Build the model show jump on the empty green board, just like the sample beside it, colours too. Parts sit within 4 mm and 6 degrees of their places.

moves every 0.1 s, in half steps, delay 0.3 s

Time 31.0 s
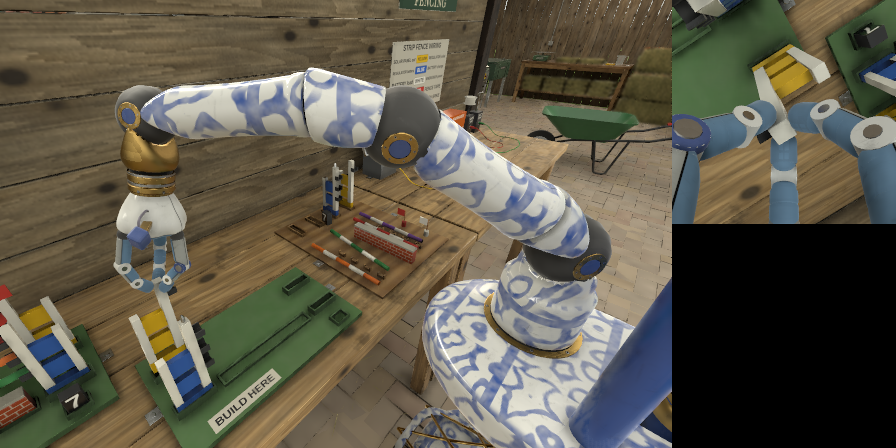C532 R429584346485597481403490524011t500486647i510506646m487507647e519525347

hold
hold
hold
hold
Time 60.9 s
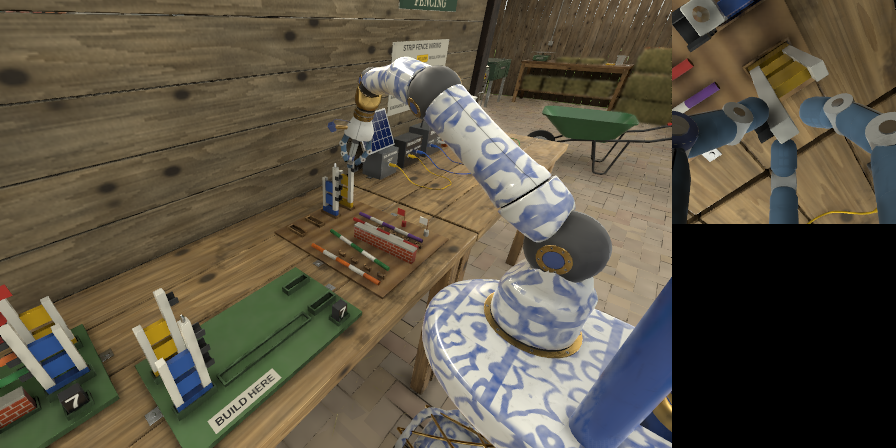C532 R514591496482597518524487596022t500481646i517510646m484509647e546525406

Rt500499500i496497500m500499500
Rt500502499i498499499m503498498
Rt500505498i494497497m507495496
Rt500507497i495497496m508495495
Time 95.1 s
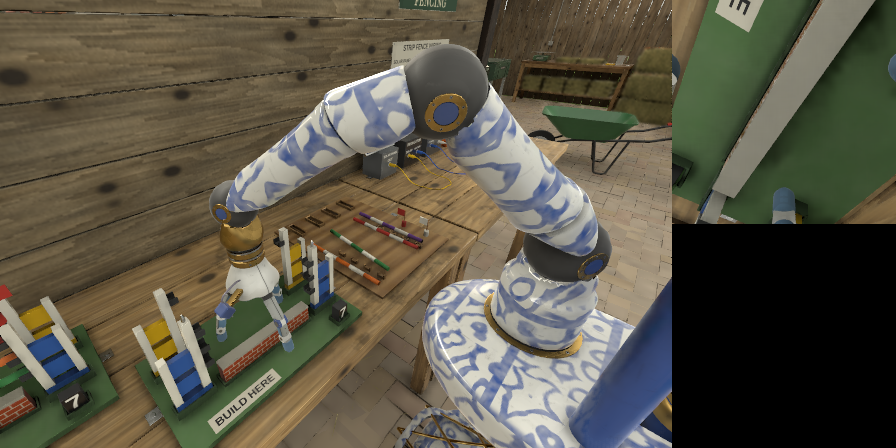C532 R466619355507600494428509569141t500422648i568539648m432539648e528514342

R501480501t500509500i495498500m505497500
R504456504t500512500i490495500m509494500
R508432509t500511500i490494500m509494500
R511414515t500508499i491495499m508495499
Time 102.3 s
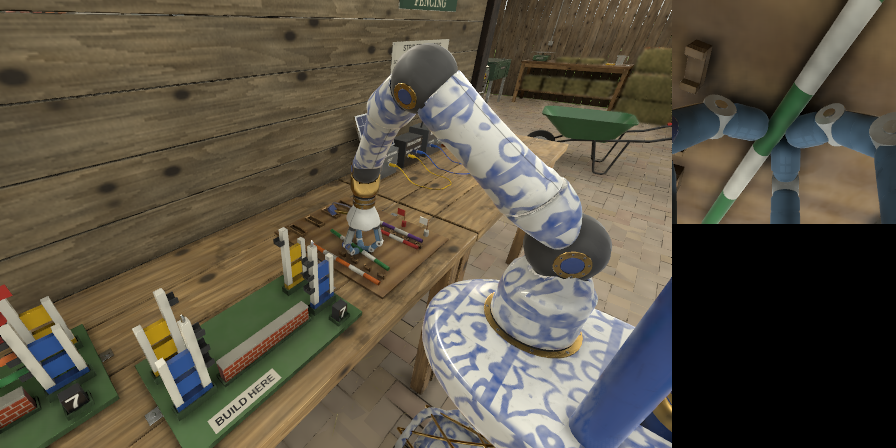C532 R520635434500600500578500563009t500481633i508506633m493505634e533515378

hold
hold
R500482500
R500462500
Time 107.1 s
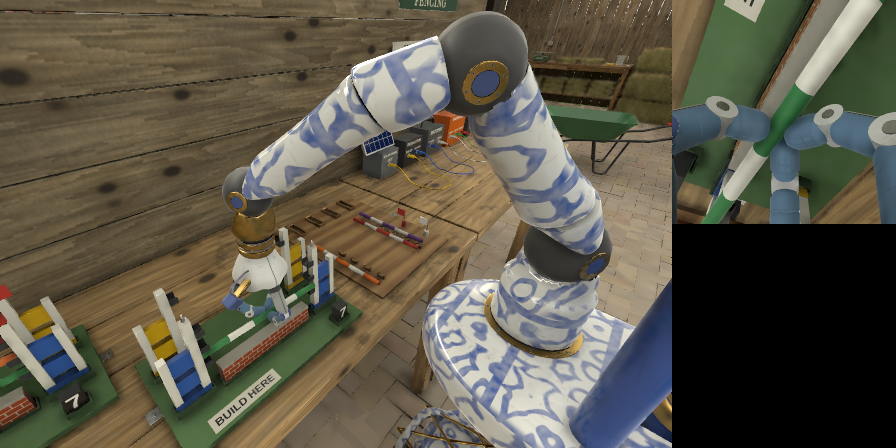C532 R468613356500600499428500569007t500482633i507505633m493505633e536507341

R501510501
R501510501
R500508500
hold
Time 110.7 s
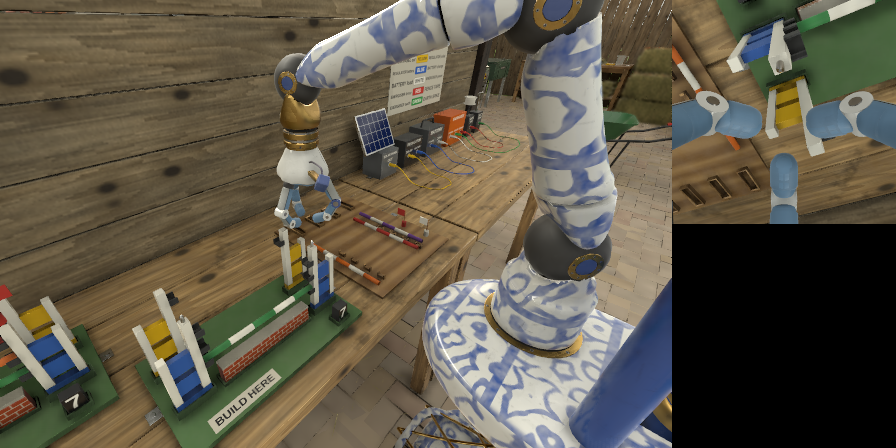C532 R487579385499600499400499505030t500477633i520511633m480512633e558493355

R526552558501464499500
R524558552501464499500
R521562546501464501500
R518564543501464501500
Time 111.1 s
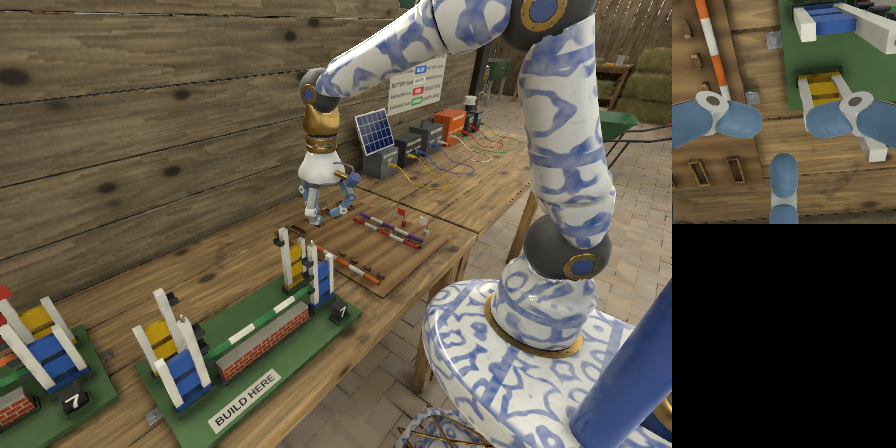C532 R495587399500600499403500478030t500477633i520511633m480512633e559493358

R517566542503464500500
R516570540503464500500
R513572537500466500500
R513576537500468500500
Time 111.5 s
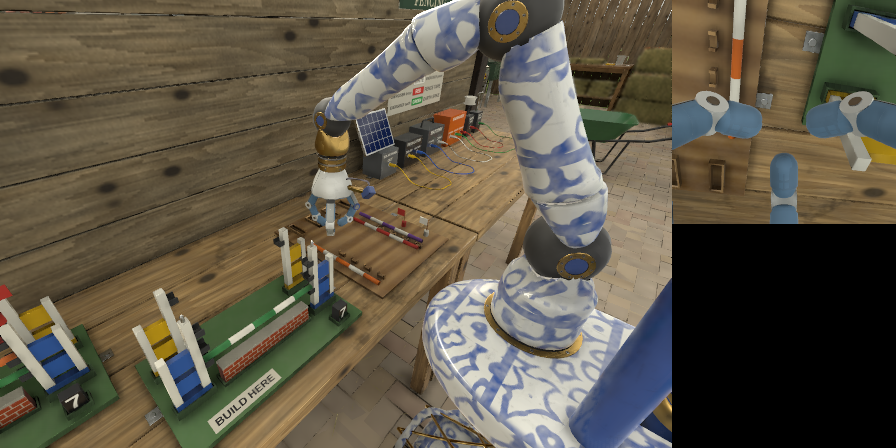C532 R499601409500600499412500452030t500477633i520511633m480512633e554496364

R510576534501474501500
R508564523501484501500
R505546512
R503522503
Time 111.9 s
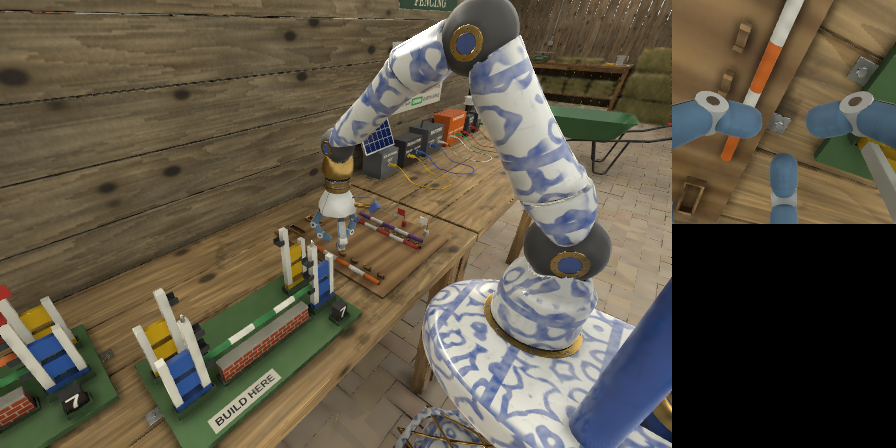C532 R503617417500600499427500431030t500477633i520511633m480512633e548501372

hold
hold
hold
R500510500500498500500
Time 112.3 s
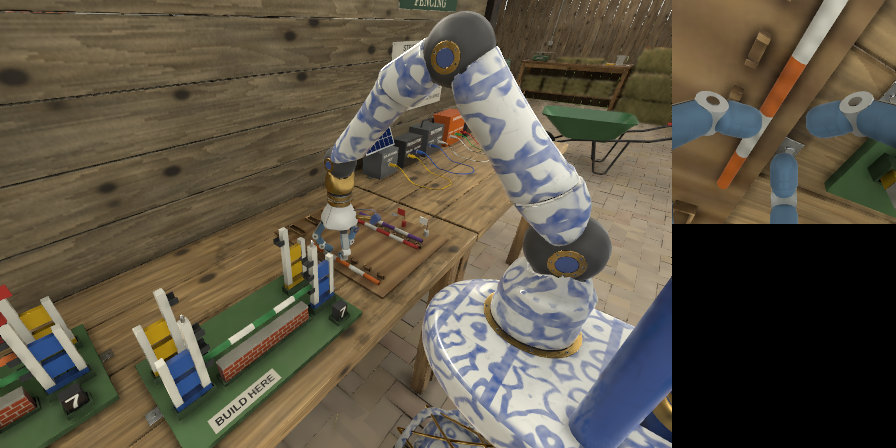C532 R503626419500600500430500428030t500477633i520511633m480512633e544506378

R501522499
R501532499
R500534500e479518506
R500532500
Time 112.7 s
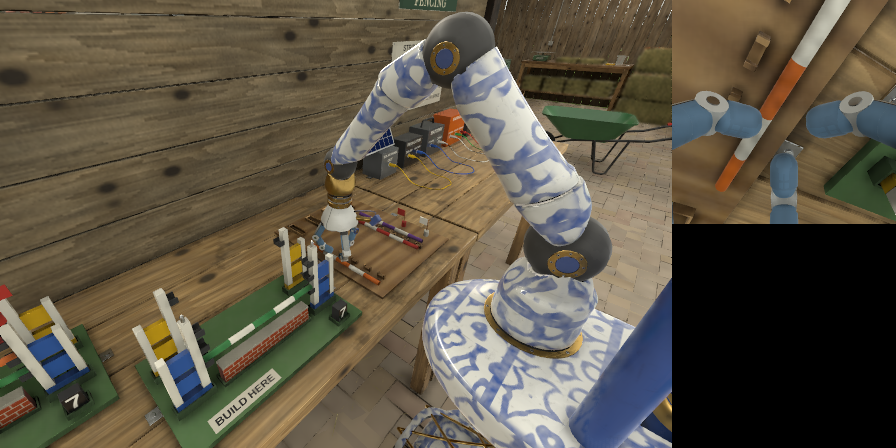C532 R504627419500600500431500428030t500477633i520511633m480512633e543506378

R500526500500498500500
R501514501
R500504500500500500500
hold
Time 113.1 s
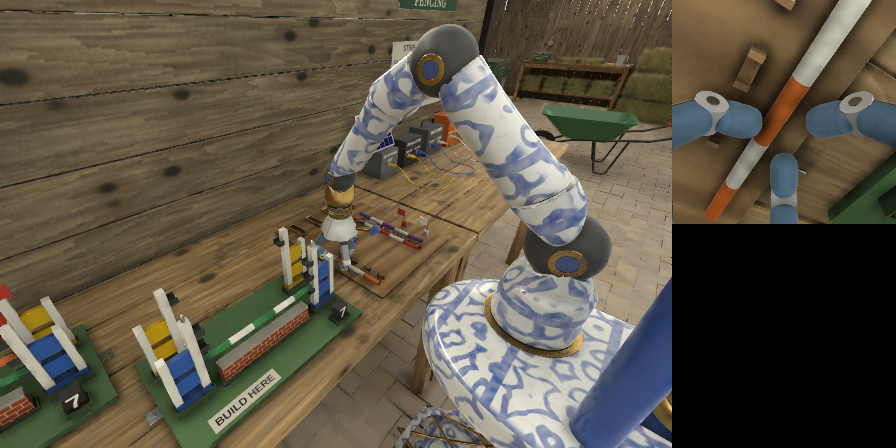C532 R504633419500600500431500428030t500477633i520511633m480512633e540510380

hold
Rt500503500i497499500m503498500
Rt500505500i496498500m505497500
Rt500505500i496498500
Rt500504500i496498500m505497499
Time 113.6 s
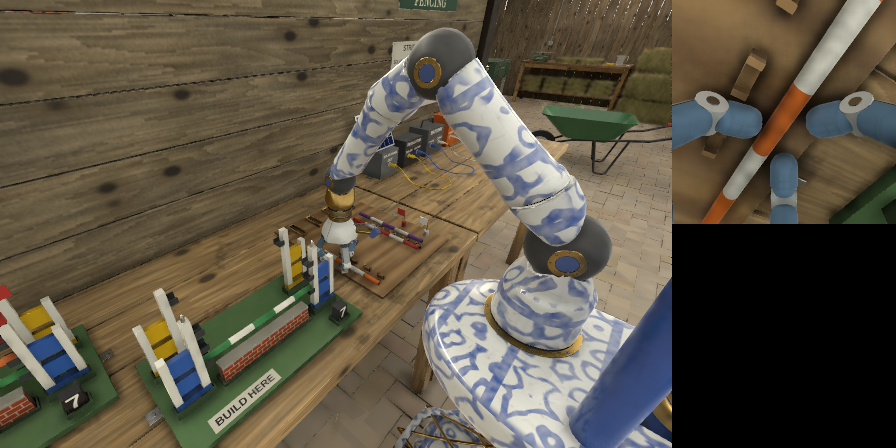C532 R504636419500600500431500427030t500477633i520511633m480512633e539511380

Rt500504500i496498500m505497499
Rt500504500i496498500m505497500
Rt500499500i496497500m504497500
Rt500498499i496497500m504497500
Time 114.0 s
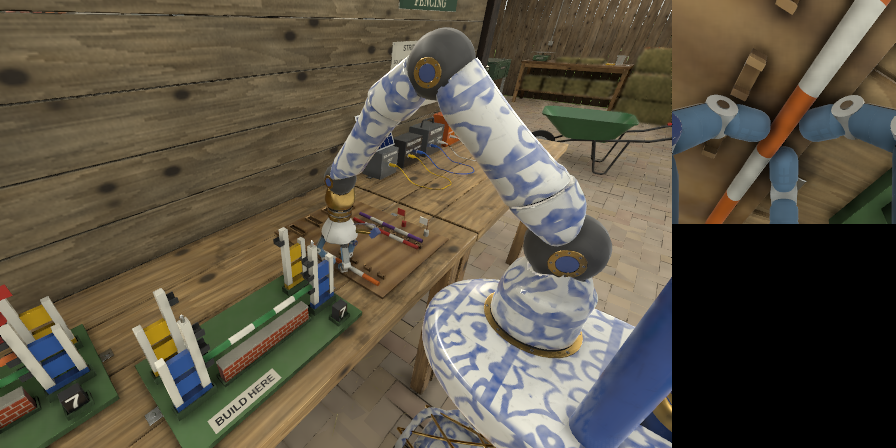C532 R504635419500600500431500427019t500482633i516509633m485508633e539511380

Ri496497500m505496499
Ri495497499m505497499
Ri495497500m500499500
Ri495497500
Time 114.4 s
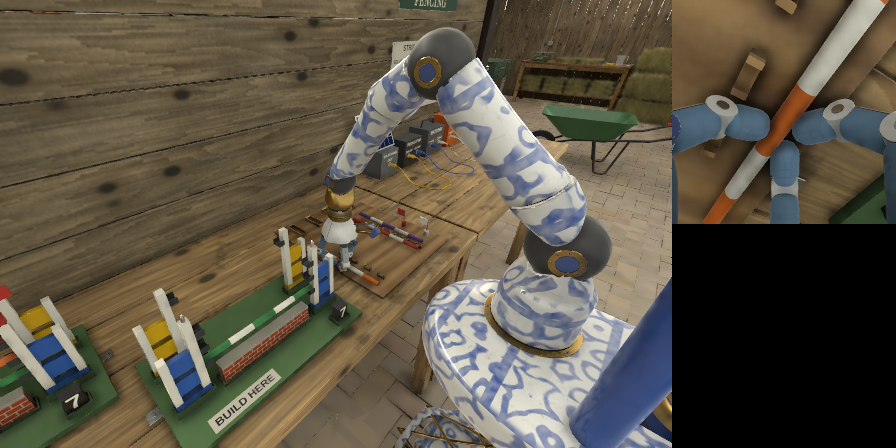C532 R504635419500600500431500427013t500481633i512507633m490506633e539511380

Ri496497500m498500500
Rt500503499i499498498m503498498
Rt500505498i497497496m506496496
hold
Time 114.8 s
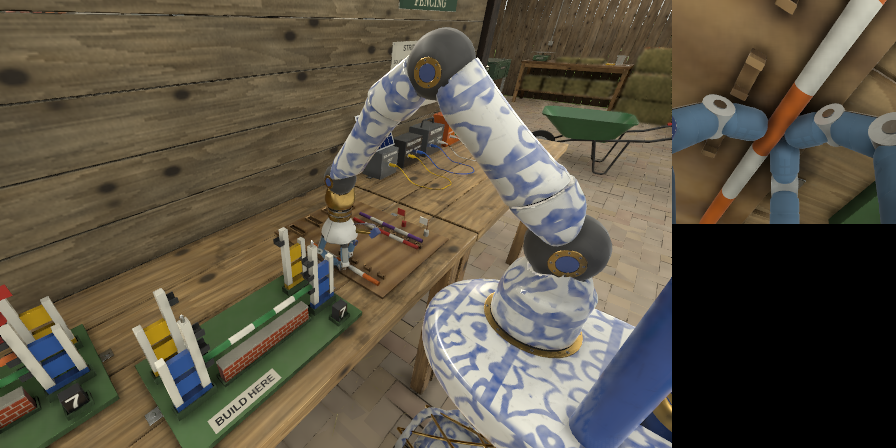C532 R504635419500600500431500427010t500480633i507505634m491505633e539511380

Rt500505498i496497497m505497497
Ri496497497
hold
hold
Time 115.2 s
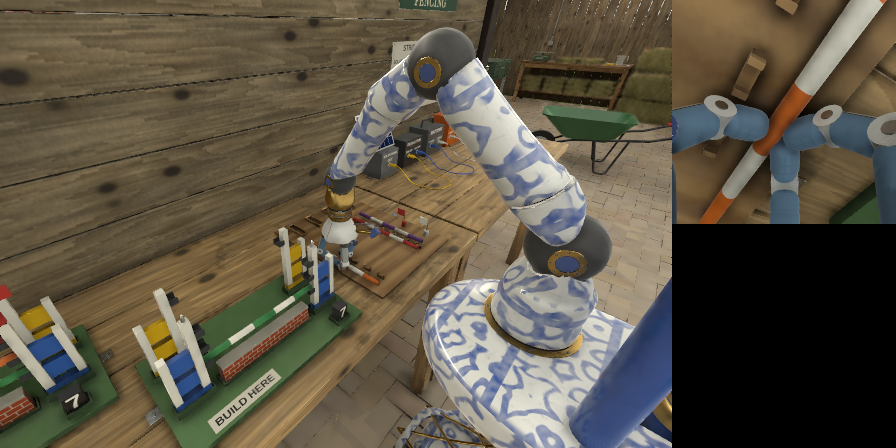C532 R504635419500600500431500427007t500481633i506505632m493505632e539511380

R500482500
R500464500
R501446499500502500500
R503434497500504500500
R506418492500514500500
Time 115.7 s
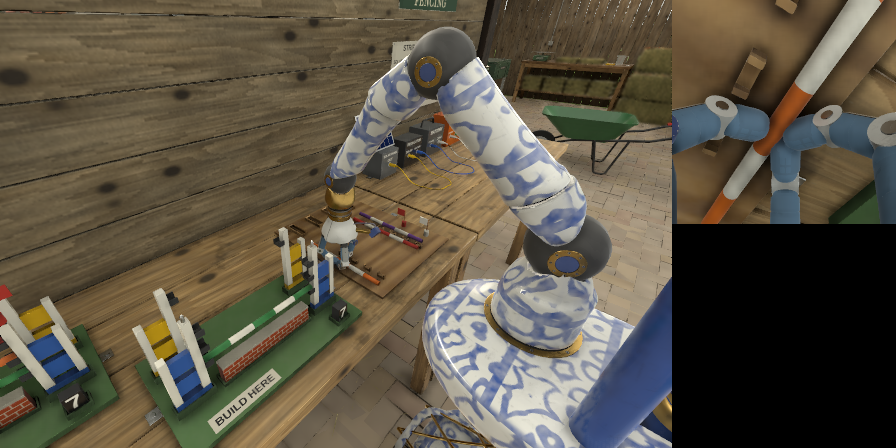C532 R504634419500600500431500427007t500482633i506505632m494505632e540510380

R508406485500524500500
R506408478500532497500
R505416473500536497500
R505418468499536499500
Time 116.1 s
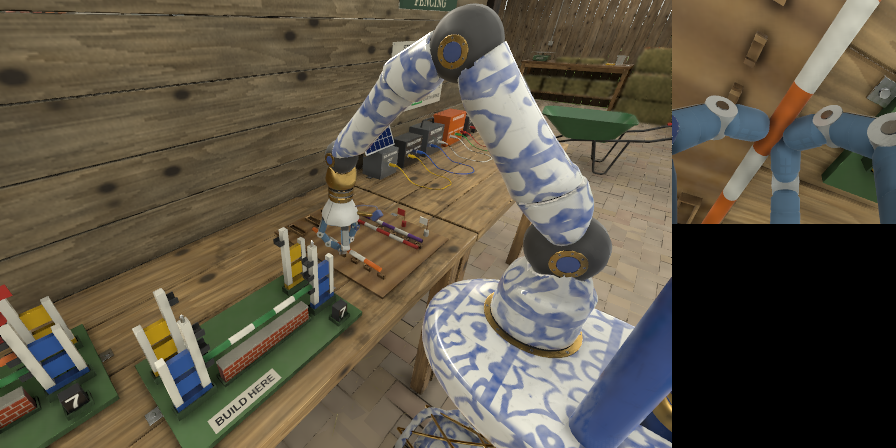C532 R504622418500600500429500429007t500482633i506505632m494505632e546503374

R506422462499536499500
R504424455500538500500
R499430449500538500500
R495436442499536499500
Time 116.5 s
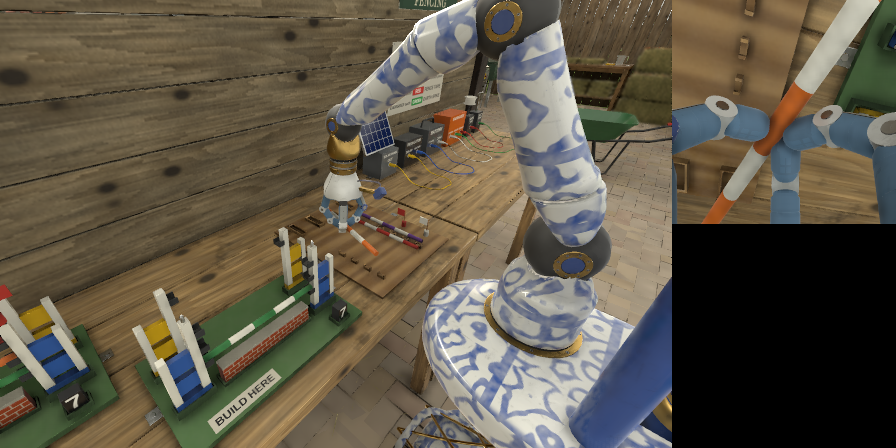C532 R505600412500600500413500451007t500482633i506505632m494505632e557495366

R487442436499536499500
R480450431499536499500
R476458427499536499500
R470470424500538500500
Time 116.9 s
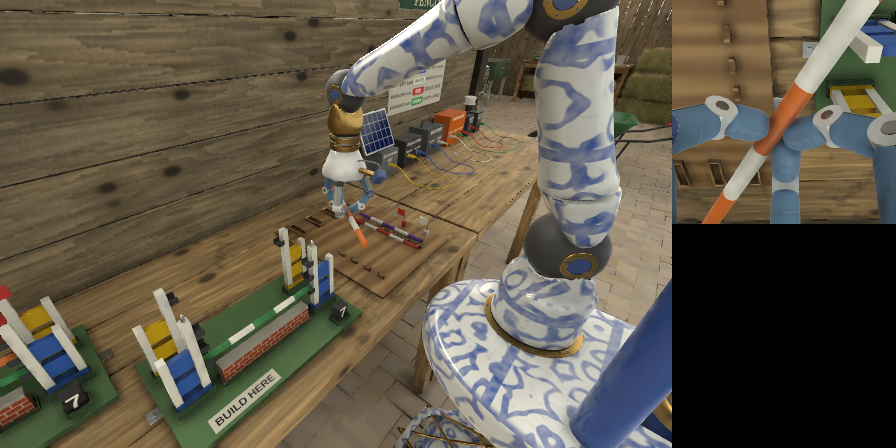C532 R505587403500600501403500475007t500482633i506505632m494505632e567490359

R466484422500538500500
R460498422497536500500
R456508426497536500500
R456522429500536500500
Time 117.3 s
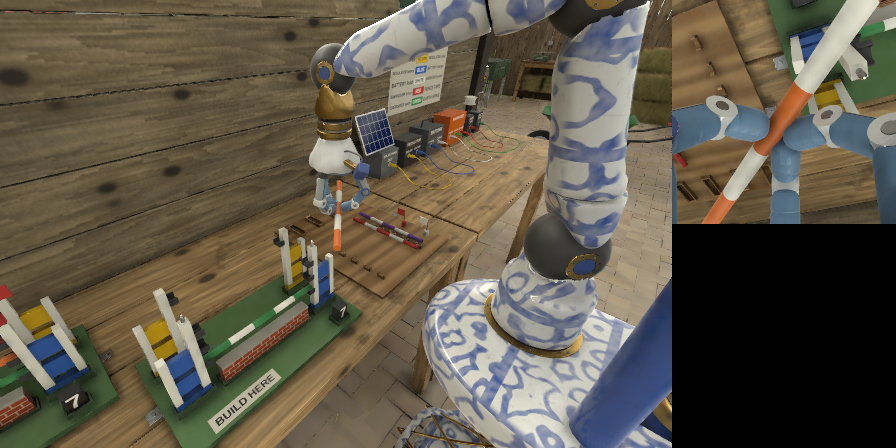C532 R500576385501600501400501506007t500482633i506505632m494505632e571489355

R456532432500538500500
R457542436499538501500e457516474
R458550443499536501500
R459560448499536501500
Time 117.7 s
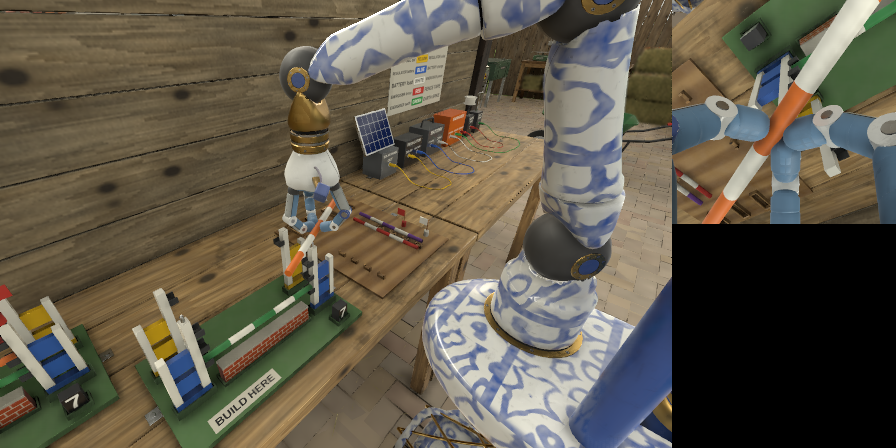C532 R490577369502600501406501533007t500482633i506505632m494505632e565491352

R462568453500534503500
R466574463500524503500
R470574473499514501500
R472552493500506500500
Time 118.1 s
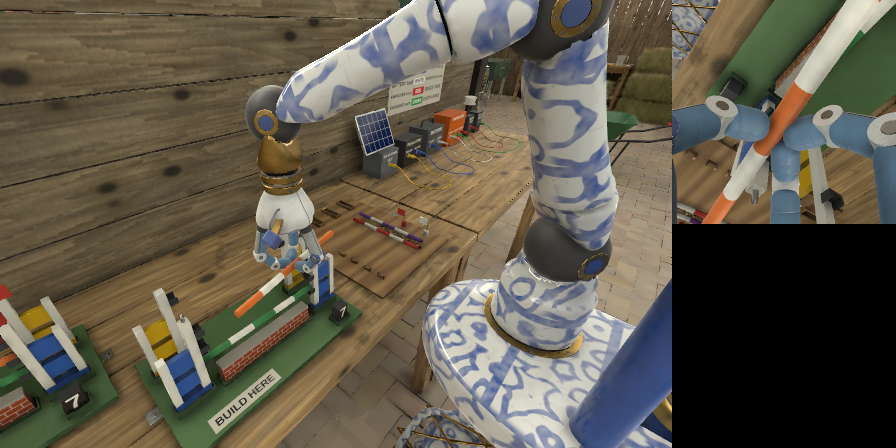C532 R481588356502600500419501558007t500482633i506505632m494505632e554495346

R478528509
R488510511
hold
R500500500499500501500
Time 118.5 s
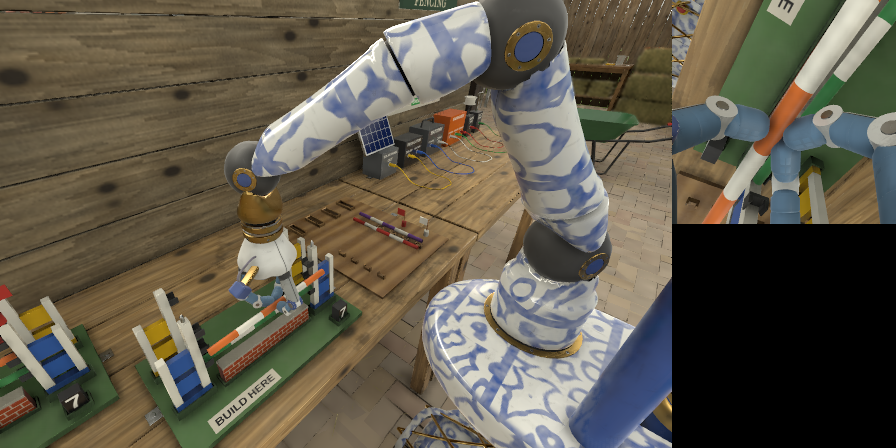C532 R473603351502600501427501568007t500482633i506505632m494505632e543501343

hold
R500498503
R497498508497502503500
R494500514496504504500
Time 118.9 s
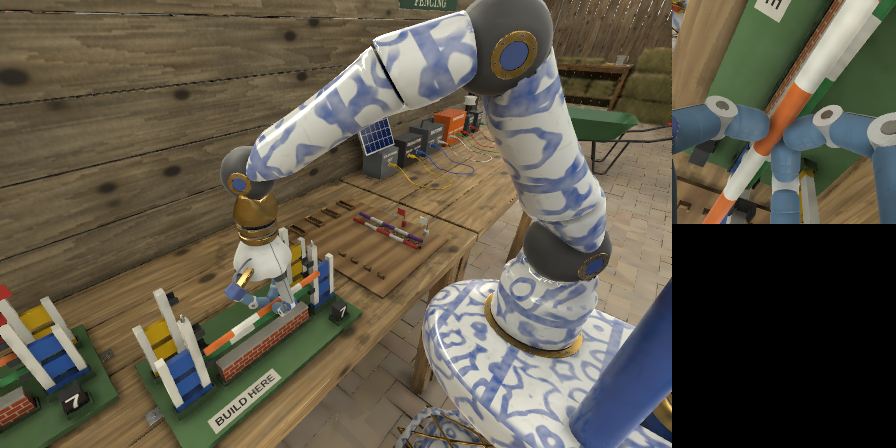C532 R472604352502600501427501568007t500482633i506505632m494505632e542502343

R492500515497508503500
R490500512499514501500
R490500504
R493500498
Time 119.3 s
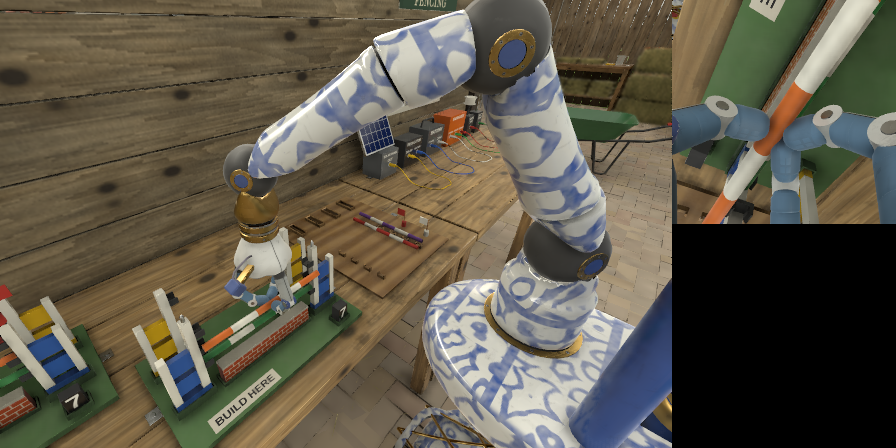C532 R471604354500600499428501569007t500482633i506505632m494505632e542502344

R491500503501492501500
R487500509501486501500
R491504511500490500500
R498508507
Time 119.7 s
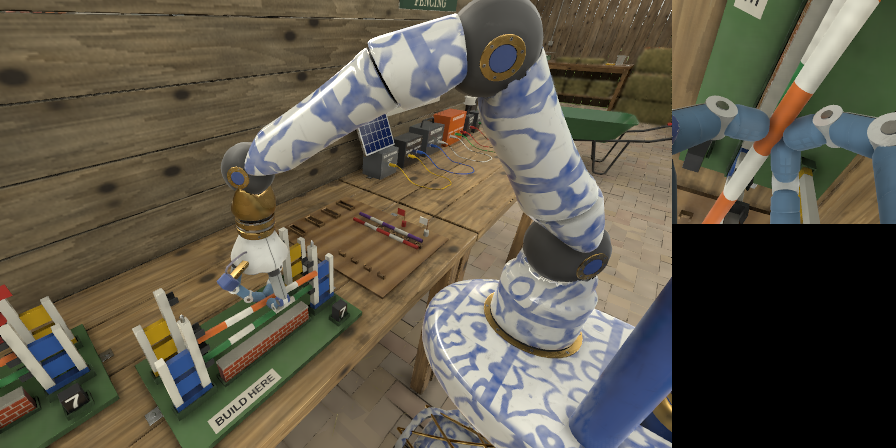C532 R469604355499600498432501574007t500482633i506505632m494505632e540503345

R503510503
R501510501
R500510500
R500508500
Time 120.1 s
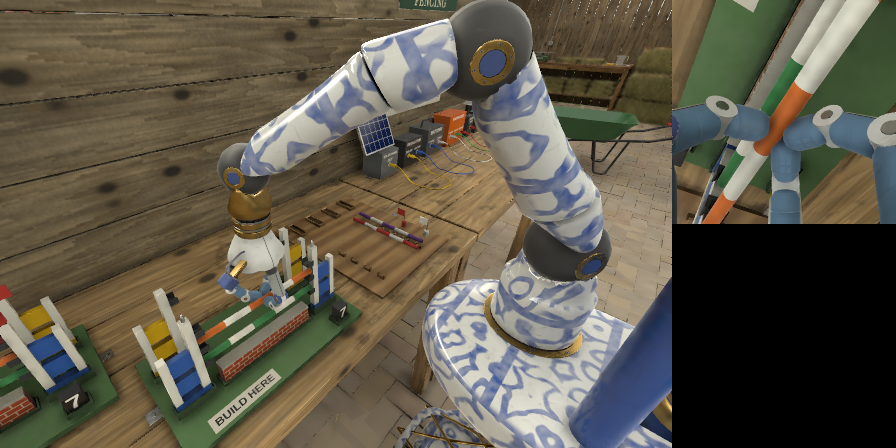C532 R467605357499600498427500569007t500482633i506505632m494505632e539504346

R500504500
R500502500
hold
hold
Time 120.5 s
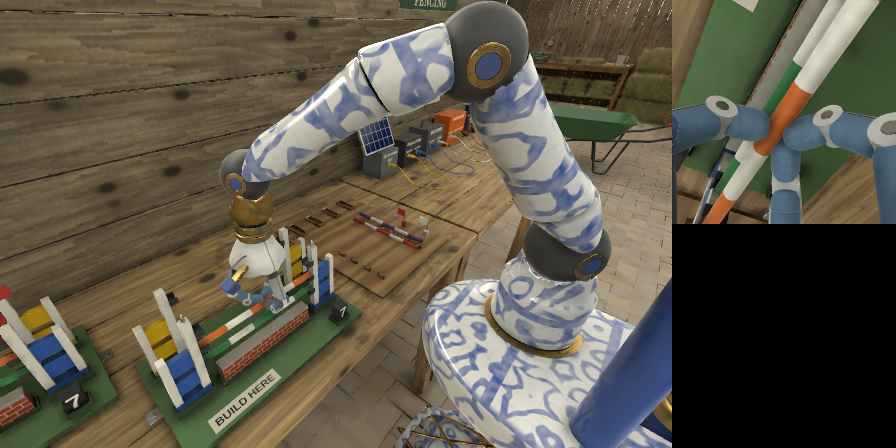C532 R468607357499600498428501569007t500482633i506505632m494505632e538505346

Rt500504498i498498498m502498498
Rt500500499i504501499m496501500
Rt500497499i511505500m489505500
Rt500495500i513506501m487506501
Ri513506501m487506501
